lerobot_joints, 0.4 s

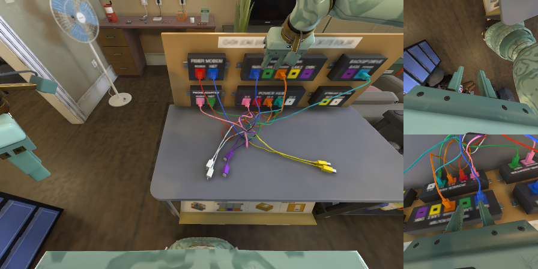R joints 124 39 -109 87 -115 82 -154, 636 -235 255, 48 -1 -88, 2 100 0, 34. L joints 144 75 -113 140 -110 134 -21, 272 317 233, -17 12 -98, -58 -81 0, 34. Torso joints 309. Base. Head 0 51. Camera 153 1 479, 63 0 -78, 0 -100 0
{"right_j1.pos": 124.1, "right_j2.pos": 38.8, "right_j3.pos": -109.1, "right_j4.pos": 86.8, "right_j5.pos": -115.1, "right_j6.pos": 82.0, "right_j7.pos": -153.9, "right_grip.pos": 31, "left_j1.pos": 144.4, "left_j2.pos": 74.6, "left_j3.pos": -113.2, "left_j4.pos": 139.6, "left_j5.pos": -110.3, "left_j6.pos": 134.2, "left_j7.pos": -20.8, "left_grip.pos": 31, "t1.pos": 309.1, "forward.pos": 0.0, "left.pos": 0.0, "turn_left.pos": 0.0, "pan.pos": 0.0, "tilt.pos": 51.2}

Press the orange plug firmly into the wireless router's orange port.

{"right_j1.pos": 120.5, "right_j2.pos": 45.9, "right_j3.pos": -109.7, "right_j4.pos": 83.7, "right_j5.pos": -114.2, "right_j6.pos": 76.1, "right_j7.pos": -161.0, "right_grip.pos": 31, "left_j1.pos": 144.5, "left_j2.pos": 74.8, "left_j3.pos": -113.3, "left_j4.pos": 139.6, "left_j5.pos": -110.5, "left_j6.pos": 134.3, "left_j7.pos": -21.1, "left_grip.pos": 31, "t1.pos": 309.0, "forward.pos": 0.0, "left.pos": 0.0, "turn_left.pos": 0.0, "pan.pos": 0.0, "tilt.pos": 51.2}
